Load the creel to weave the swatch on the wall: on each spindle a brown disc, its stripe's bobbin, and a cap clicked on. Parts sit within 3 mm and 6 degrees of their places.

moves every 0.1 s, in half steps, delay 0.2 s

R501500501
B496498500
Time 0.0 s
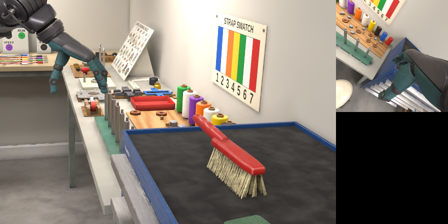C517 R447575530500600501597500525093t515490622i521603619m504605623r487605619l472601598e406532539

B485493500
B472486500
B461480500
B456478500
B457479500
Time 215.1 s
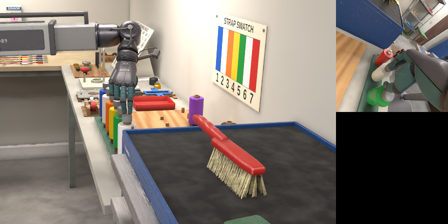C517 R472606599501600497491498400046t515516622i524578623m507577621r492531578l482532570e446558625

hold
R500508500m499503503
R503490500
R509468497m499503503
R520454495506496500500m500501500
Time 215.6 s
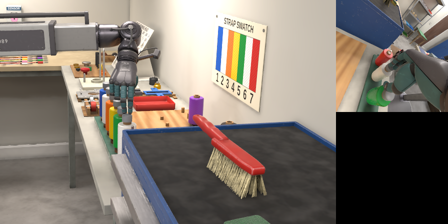C517 R472606599500600497491497400047t515516622i524579623m506578623r492531578l482532570e446558626

R543470492503486500500m500499499
R567496488500478500500
R584518485500470500500m500499499
R592532485500466500500
R592540485500464497500
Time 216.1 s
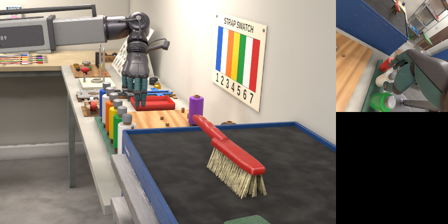C517 R484600597499600500504500400048t515516622i524579623m506579623r492531578l482532570e453552623

R591546484500462497500
R589550485500462497500
R588550487500464497500
R586552485500464497500
R586552485501464499500
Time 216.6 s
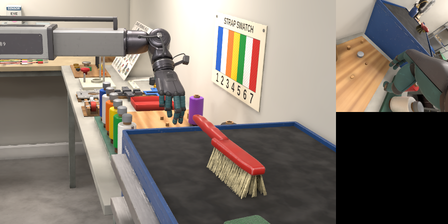C517 R508612593499600500538500407047t515516622i524579623m506579623r492531578l482532570e468561618

R585554487500464500500
R585554487499464499500
R582556487500464497500
R575554488500468497500
R558548491500478497500
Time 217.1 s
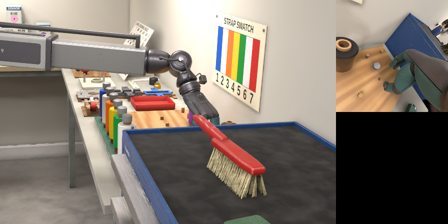C517 R532626589499600500566501425047t515516622i524579623m506579623r492531578l482532570e485573610

R540540495500488497500
R518530499
R506518500
R500510500
hold
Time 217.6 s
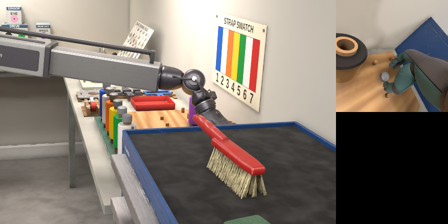C517 R543637587500600500576500435047t515516622i524579623m506579623r492531578l482532570e495583604

hold
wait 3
R500502500
hold
hold
hold
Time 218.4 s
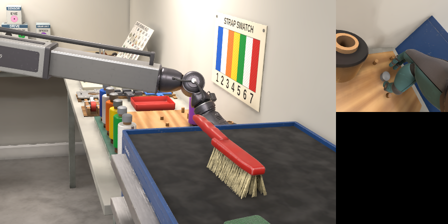C517 R543638587500600500576500435047t515516622i524579623m506579623r492531578l482532570e494585604

R500510500t500503500i500497500m500497500
R500522500t500504500i500495500m500495500
R500526500i500495500
R500524500i500496500m500495500
R500518500t500503500i500496500m500495500
R501512499t500503500i500496500m500495500
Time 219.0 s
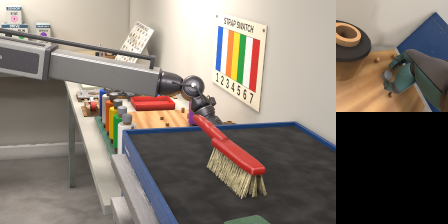C517 R543642587500600500576500435040t515519622i524575623m506575623r492531578l482532570e494588604

R501506499t500504500i500496500m500495500
R500502500t500504500i500496500m500495500
Rt500504500i500496500m501495500
Rt500505500i500496500m501495500
Rt500505500i500496500m500495500
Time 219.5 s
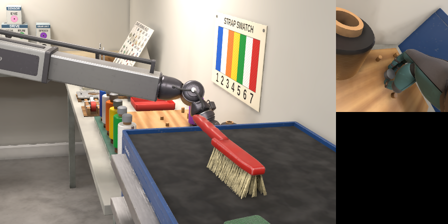C517 R543645587500600500576500435029t515524622i524569623m506567623r492531578l482532570e495591604

Rt499500500i500496500m500499500
Rt500505499i500499500m500497499
R500498500t501513496i499496499m500494497r500499497l501499498
R500492500t502520494i499493498m499491496r500499496l502499496
R497482500t502518494r500499496
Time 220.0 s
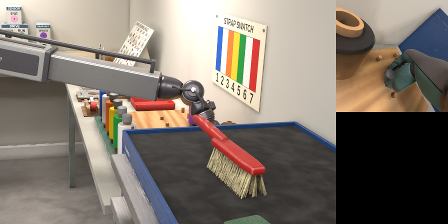C517 R543645587500600500576500435024t515525622i524565623m507564623r492531578l482532570e494591604

R484470496i499491498m499490497r500499496l502500496
R466458491500502500500t502517495i498490498r500499496l501499496
R444446485500506500500r500499496l501499496
R427440479500510500500m500490496r500499496l501499496
R418438477500512500500t502518494r500499496l501500496
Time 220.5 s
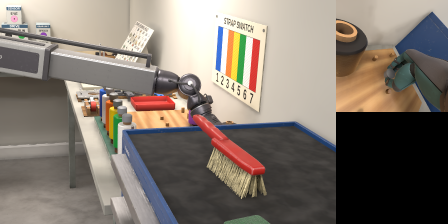C517 R539638587500600500576500435021t515528622i524565623m506563623r492530573l483531565e490585604

R414438478499512501500t502520493i499489497r500499496
R414440478499510501500r500499496l500500498
R413440476500510503500r500500496l500500498
R411440475500512503500
R411440475499512501500
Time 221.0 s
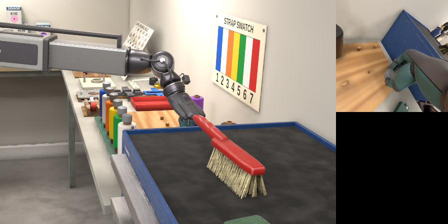C517 R517622581501600499569499428021t515528622i524564623m506563623r492528568l484530559e469571601

R413442476499512501500i498490498r500500497l500501499
R411444478499510501500
R417450478499510501500
R422456478499510501500
R442474484
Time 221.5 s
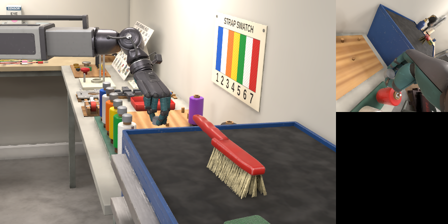C517 R492605574501600499561499421021t515528622i524565623m506563623r492528565l483531556e447557598

R462492490
R482506496
R496514499
R501512499
R503506500
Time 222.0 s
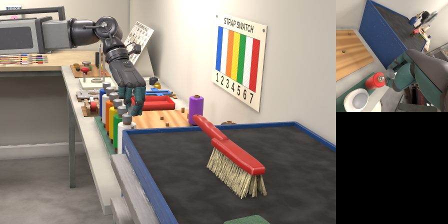C517 R477600570500600498558499418021t515528622i524565623m506563623r492528564l483531556e434553596

hold
hold
hold
R499514499501502496500
R497526500500502492500
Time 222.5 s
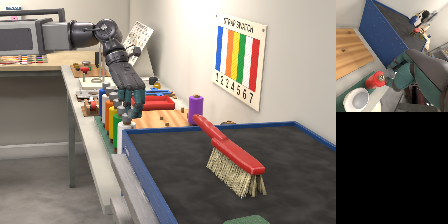C517 R477601570500600498558499418021t515528622i524565623m506563623r492528564l483531556e434554596

R499528501
R501524501
R501520499
R501514499
R500514500
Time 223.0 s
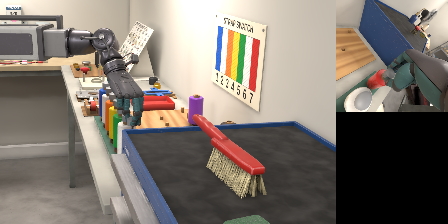C517 R477607570504600498557497418021t515528622i524565623m506563623r492528564l483531556e432559596

R501514501
R503510500
hold
hold
Rt500510497i499495499m500495498
R503506500t500499500i500499500m500500501r500500499
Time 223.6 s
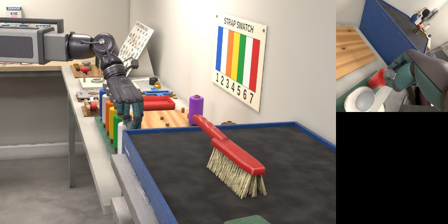C517 R477610570504600498557496418021t515528622i524565623m506563623r492528564l483531556e432562596

Ri500501500m500501500r500501500
Ri500501500r499500500
Rt501500500i500501500m500501499r500499500
Rt500499500i500501500m500501500r500499500
Rt500495500i500505500m500506500
R500498500t500491500i500508500m500512500r500500503l500500502
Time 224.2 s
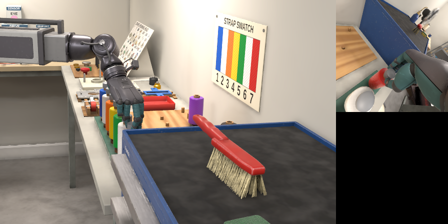C517 R477611570504600498557496418025t515526622i524566623m506565623r492528565l483531556e432562596

R500482500t500490500i500511500m500514500r499502507l499500507
R501468501t500494500m500509500r499502508l499500510
R497468506501500501500t500498500r499502508l500500510
R493472513501500504500r500501503l500500506
R486484525501500504500r500501503l500501504
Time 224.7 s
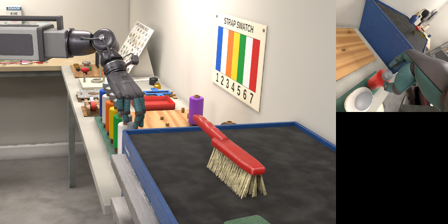C517 R477606571504600498557497418047t515516622i524578623m506579623r491529572l482531564e432559596

R478498532501500504500r500501502
R483508528501500504500r500501502l500501502
R490514515l500501502
R497518506l500501502
R500520503
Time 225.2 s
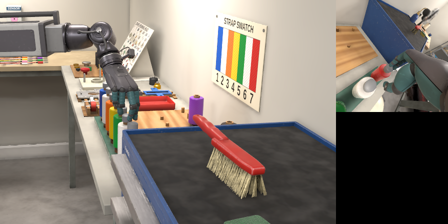C517 R472605577500600500557500418047t515516622i524578623m506579623r491531577l482532569e429556601

R501524501
R501530501
R503530503
Ri500500499
hold
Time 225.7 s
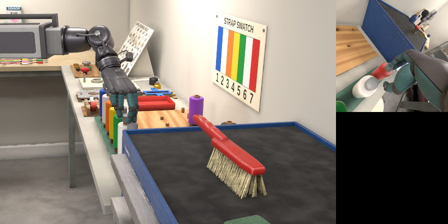C517 R472606577502600497557497418047t515516622i524579623m506579622r491531578l482532570e428559602

R503528500
R503524500t500497500i500503500m501503502
R501510501t500494500i500507501m501508503
R503492500t500491500i499509501m501513503
R500464494507498504500t500489500i499511500m501518502
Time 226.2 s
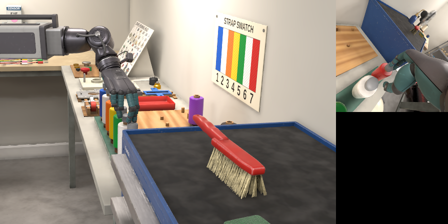C517 R472606577502600497557496418049t515515622i524579622m506579621r491531578l482532570e428559602

R493436487t500489500i500511498m500516499
R485424476t500488500i501511498
R482430470t500489500i501510497m499507499
R483444472t500489500i500509498m500506500
R489460480m500505500
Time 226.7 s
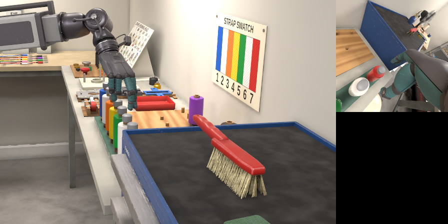C517 R469593574500600500557500418084t515499622i524597621m507600623r491531578l482532570e427548599

R494474486i500503499
R499488493
R500494497
hold
R501500499
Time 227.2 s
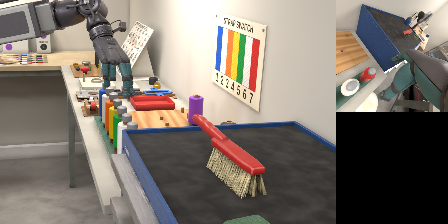C517 R467584570500600500557500418093t515490622i524604619m506605623r491531578l482532570e424540595

hold
hold
hold
hold
hold
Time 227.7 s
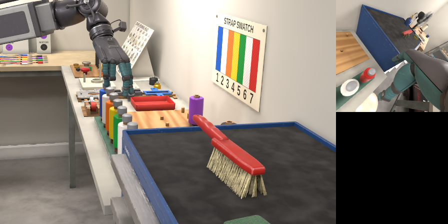C517 R467584569500600500557500418093t515490622i524604619m506605623r491531578l482532570e424540594

hold
R503502500
hold
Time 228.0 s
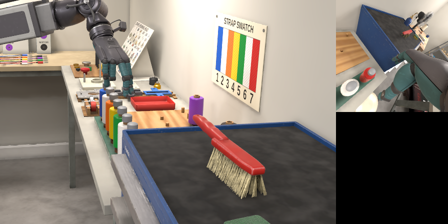C517 R467584570500600500557500418093t515490622i524604619m506605623r491531578l482532570e424540594

hold
hold
hold
hold
hold
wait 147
done
